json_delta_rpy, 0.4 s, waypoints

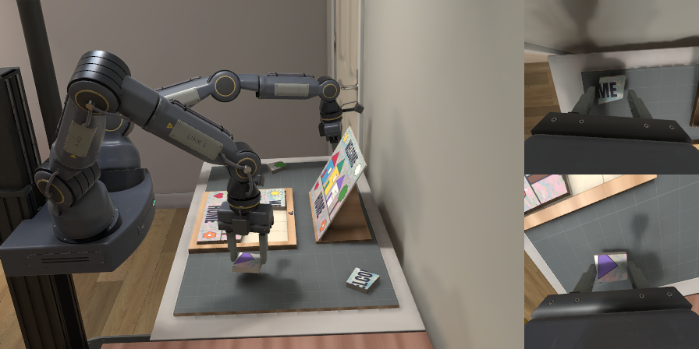R 461 -301 63, 0 0 -100, 97 -23 0, 56. L 728 301 49, 15 -2 -99, -16 -99 0, 60. Base. Camera 535 -1330 697, -3 92 -39, 100 1 -6

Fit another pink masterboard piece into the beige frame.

{"right": {"position": {"x": 6.9, "y": 151.3, "z": 5.7}, "rotation": {"roll": -0.2, "pitch": 0.2, "yaw": 15.6}, "grip": 0.49}, "left": {"position": {"x": 0.4, "y": 0.5, "z": -0.5}}, "base": {"forward": 0.1, "left": 0.0, "turn_left": 0.0}}
